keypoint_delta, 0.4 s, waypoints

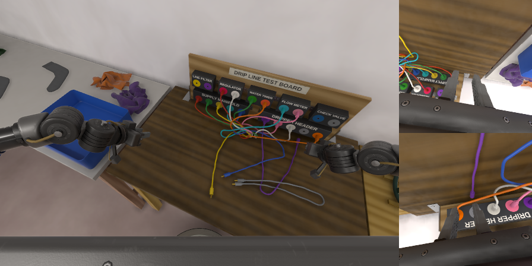R 479 626 370, 22 75 62, -94 1 33, 28. L -221 550 397, 32 75 59, -88 0 48, 28. Base. Head 0 54. Camera 724, 0 81 58, 100 0 0

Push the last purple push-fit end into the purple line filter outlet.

R470575520519478513521478519 L500501501 B500500500
